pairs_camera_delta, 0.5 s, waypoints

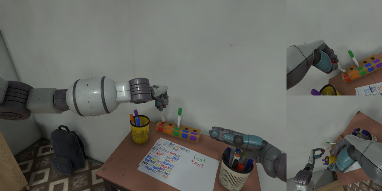R 236 123 517, -84 -23 49, 46 20 87, 40, tips 22 28 153, 34 88 154, 9 88 154. L 92 52 810, 19 67 72, -39 72 -57, 4, tips 22 -44 153, 34 -66 154, 8 -72 156. Base. Camera 595, -2 -89 -45

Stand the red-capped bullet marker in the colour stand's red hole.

R: position x=+0 y=+0 z=+0 grip=+1 thumb thumb_x=+0 thumb_y=+0 thumb_z=+0 index index_x=+0 index_y=+0 index_z=+0 middle middle_x=+0 middle_y=+0 middle_z=+0 | L: position x=+4 y=-2 z=+11 rotation rx=-5.5 ry=-1.1 rz=+2.5 grip=-4 thumb thumb_x=-1 thumb_y=-11 thumb_z=-4 index index_x=-1 index_y=+3 index_z=-1 middle middle_x=+0 middle_y=+9 middle_z=-4 | base forward=+0 left=+0 turn_left=+0.0
